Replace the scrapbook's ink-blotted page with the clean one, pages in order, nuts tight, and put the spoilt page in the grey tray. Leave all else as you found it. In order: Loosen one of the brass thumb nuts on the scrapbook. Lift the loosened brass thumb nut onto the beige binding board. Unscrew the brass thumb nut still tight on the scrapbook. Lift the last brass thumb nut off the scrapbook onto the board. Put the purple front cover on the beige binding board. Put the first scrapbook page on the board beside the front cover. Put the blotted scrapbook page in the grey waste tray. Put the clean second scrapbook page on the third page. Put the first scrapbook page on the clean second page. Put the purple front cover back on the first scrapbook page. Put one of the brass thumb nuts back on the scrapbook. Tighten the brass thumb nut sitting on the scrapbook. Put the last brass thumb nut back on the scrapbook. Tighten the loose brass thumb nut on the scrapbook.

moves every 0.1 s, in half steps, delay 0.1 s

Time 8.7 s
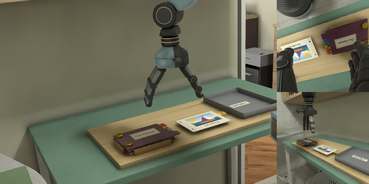C518 R520599538499600500400499492152t500408676i530590678m500590678r470590678e602460497

hold
Ri500503499r500503499
Ri500513494r500513494
Ri500520490r500520490
Ri500527483r500527483
Ri500521485r500521485
Ri500514489r500514489
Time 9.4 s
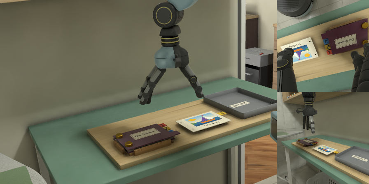C518 R520599538499600500400499492152t500407676i530614665m500590678r470614665e602460497

Ri500507494r500507494
hold
hold
R494500498500516500500t500504500m500497500
R484500491500542500500t500507500m500493500
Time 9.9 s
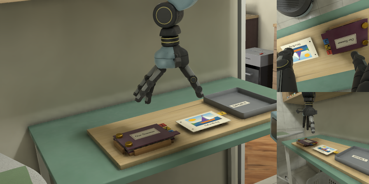C518 R520599538499600500400499492152t500408676i530624657m500590678r470624657e602460497

R474498485500568500500t500510500m500490500
R467498482500582500500t500510499m500490499
R465498481500588500500t500509499m500490499
R465500481500588500500t500508500m500490500
R465500481502588501500t500507500m500490500
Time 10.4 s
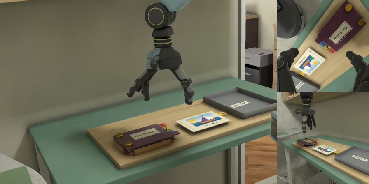C518 R512599534500600500416500554129t500422676i530625657m500574678r470625657e596461493

R467498482503590499500t500506500m500489500
R465498481500590500500t500507500m500489500
R465498481500590500500t500507500m500489500
R467500482500590500500t500508499m500489500
R465500481502590501500t500509500m500489500
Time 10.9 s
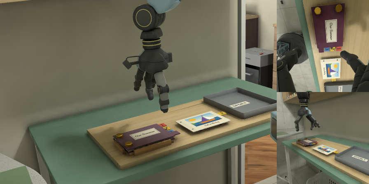C518 R504599530500600500479500598103t500431676i530625657m500558678r470625657e588463486

R465500481502590501500t500509500m500489497
R465500481500590500500t500509500m500488492
R467498482500590500500t500509500m500489488
R468500482500588500500t500509500m500490486
R468502482502590501500t500509499m500490490
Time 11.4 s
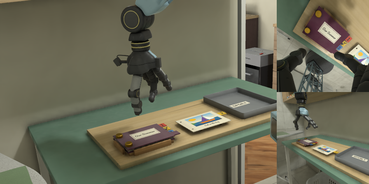C518 R495599525500600500555500583072t500444676i530625657m500539668r470625657e580465479

R469504485502592501500t500510495m500496495
R469506485502592501500t500511490m500497498
R471508486500594500500t500511486m500496500
R474510485500594500500t500510486
R475512487500594500500t500510491m500498500
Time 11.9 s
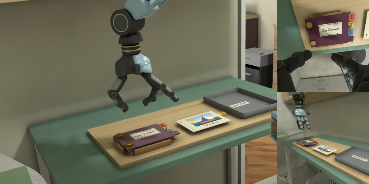C518 R487601521500600500599500517046t500461664i530625657m500530660r470625657e571469471

R475512487502596501500t500504500i500499501m500496498r500499501
R479514489502586501500t500495504i500501500m500500499r500501500
R484514491500560500500t500497500e468522458
R492512494500538500500t500501498m500501501e461528443
R491512496500530500500t500504497i500499501e454538424
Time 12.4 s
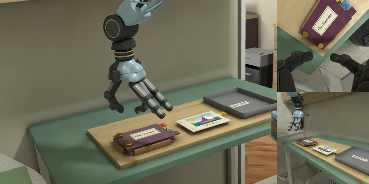C518 R482604518500600500587500450041t500464660i530625657m500528659r470625657e563474462

R490512494500528500500e451546416
R484524491502518501500t500503499e453546437
R479542489502508501500t500503500e459540468
R479558489
R483562493
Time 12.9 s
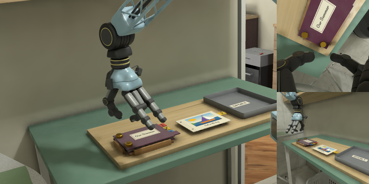C518 R477611516500600500577500436037t500468658i530624657m500528660r470624658e552484446

R493558495
R499552497
R501534498
R500514500
R500500500
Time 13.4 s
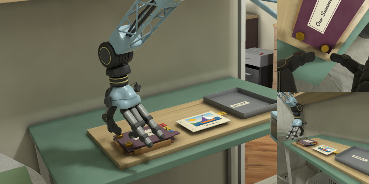C518 R476623515500600500577500437036t500469658i530624657m500528660r470624658e546491447

hold
hold
R511514500r500501499
R518530499t500502499i500499500m500496498r500499500
R516540498t500501500i500500499m500499500r500501499
R507536499t500502499i500500499m500497499r500501499
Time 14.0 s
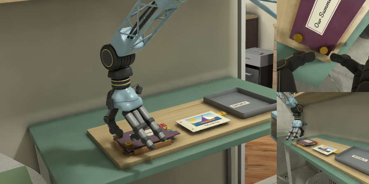C518 R478626515500600500577500437035t500470658i530624658m500528660r470623659e546491448

R504522500t500504499i500496504m500493498r500500499
Rt500501500i500501500m500501500r500504496
hold
Ri500502498m500504502r500505496
R500500500r500505496
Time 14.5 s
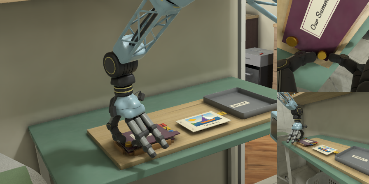C518 R478631515500600500577500437030t500472657i530624658m500525659r470620661e544493448

Rt500499500r500504496
R500502500i500503497r500502498
R500504500r500502498
R500506500r500504496
R500504500
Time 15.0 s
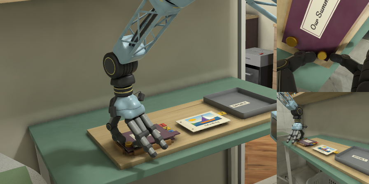C518 R478631515500600500577500437033t500471658i530622660m500527660r470622659e544493448

R502504501
R502504501i500504496
R500500500
R500498500
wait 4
Ri500503497r500502498
R501494498t500504500m500496500
R501490498t500505500m500495500
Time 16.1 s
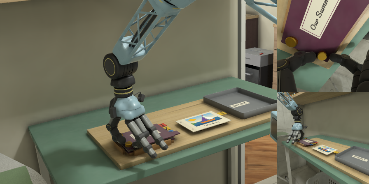C518 R478632515500600500577500437033t500471658i530622660m500527660r470622659e544493448

R501490498m500495500r500503497
Rt500503500m500495500
Rt500503500m500495500
Rm500495500
Rt500503500m500495500
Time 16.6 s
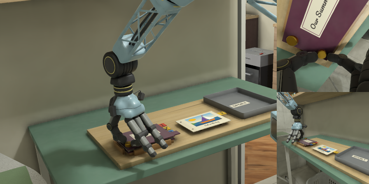C518 R478630514500600500577500437021t500476658i530621660m500520660r470621661e544493448

Rt500499500m500495500
Rt500498500m500495500
Rt500505498i500502498m500492496r500503498
Rt500511495i500499501m500486491r500499501
Rt500516492i500495504m500480486r500495504
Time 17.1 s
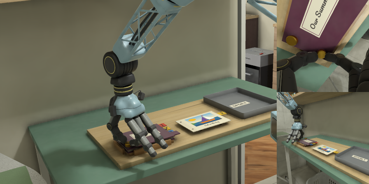C518 R478630514500600500577500437016t500476658i530620661m500515661r470622660e544492448

Rt500515492i500493506m500479486r500492506
Rt500516491i500492506m500477485r500492506
Ri500493505r500492506
Ri500505496r500510492
Ri500505496r500509493
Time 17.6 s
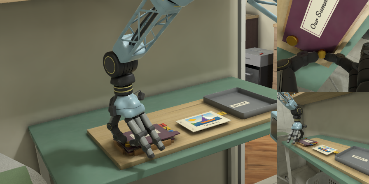C518 R478630514499600500577501437015t500477658i530609670m500516661r470612667e545492448

Ri500505496r500506495
Ri500505496r500505496
Ri500505496r500506495
Ri500505496
hold
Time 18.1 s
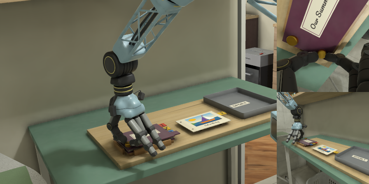C518 R478630514499600500577501437015t500477658i530611668m500516661r470625657e545492448

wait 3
Rt500508496i500503498m500488493
Rt500501500i500501500m500499500r500501500
Rt500499500m500501500
hold
Rt500498500m500502500
Rt500498500m500502500
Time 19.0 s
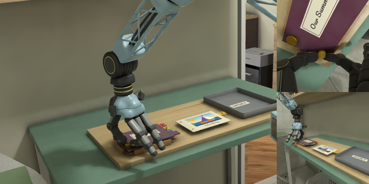C518 R478630514500600500577500437017t500476658i530611668m500517661r470625657e544492448

Rt500494500i500501500m500506500
Rt500495500i500507495m500508500
Rt500498500i500509493m500506500
Rt500501500i500506495
Ri500506495
Ri500505496m500500499
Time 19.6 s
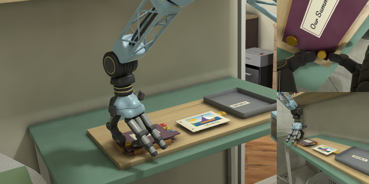C518 R478630514500600500577500437029t500472658i530618663m500524661r470625657e544493448

Rt500501500
Ri500504496
hold
Ri500504496
hold
Rt500502500i500504496m500498500
Rt500505500m500495500
hold
Rt500504500m500495500
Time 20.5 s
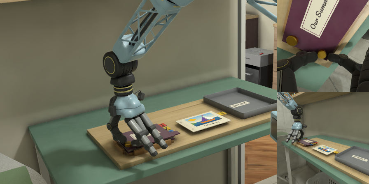C518 R478630514500600500577500437022t500476658i530620661m500521660r470625657e544493448

Rt500499500m500495500
Rm500495500
Rm500495500
Rt500500499m500499500
Rt500504498i500503497m500496497r500497502
Ri500502498r500496503
Rt500505498i500501499m500494497r500494505
Ri500501499m500493497r500495504
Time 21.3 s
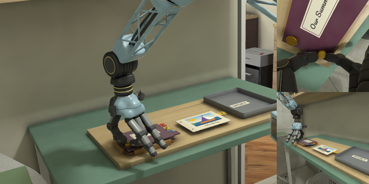C518 R478630514500600500577500437016t500477658i530619662m500516660r470622659e544492448

Rt500505498i500501499m500492497r500495504
Ri500501499m500491496r500495504
Rt500506498i500501499r500495504
hold
Rt500507497i500502498m500489495r500496503
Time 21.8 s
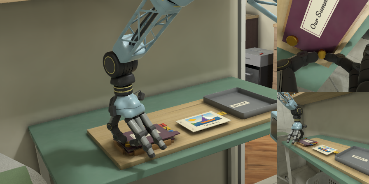C518 R478630514500600500577500437016t500477658i530615665m500516660r470615665e544492448

Rt500508497i500502498m500488494r500497502
hold
Rt500509496i500503498m500486493r500497502
hold
Rt500510495i500503498m500485491r500497502
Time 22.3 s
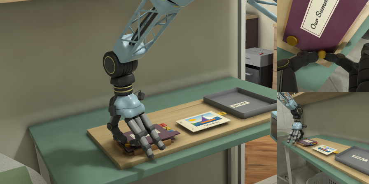C518 R478630514499600500577500437015t500477658i530611668m500516661r470610668e544492448

hold
Ri500499500m500483491r500497501
Ri500505496r500512491
Ri500506495r500513491
Ri500509493r500512491
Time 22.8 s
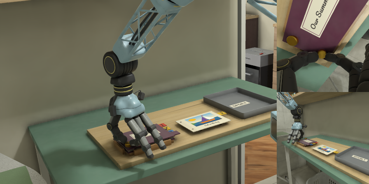C518 R478630514499600500577500437015t500477658i530616664m500516661r470613666e544492448

Ri500507493r500510492
Ri500507494
hold
hold
hold
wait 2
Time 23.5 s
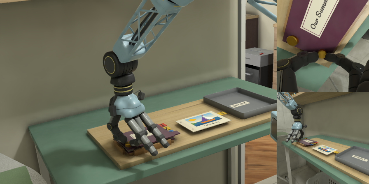C518 R478630514499600500577500437015t500477658i530626656m500516661r470626656e545492448

R502502501501460498500
R502502501501418498500
R500502500498396499500
R500502500498396499500
R501502498498396499500
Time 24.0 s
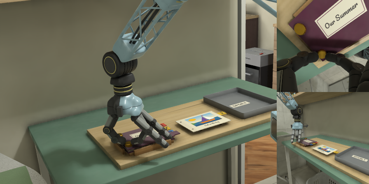C518 R478630515500600500599500485015t500477658i530626656m500516661r470626656e547490454

R499502497498396499500
R499502497497396501500
R499502497499394502500
R500502496499392502500
R500502496498392499500
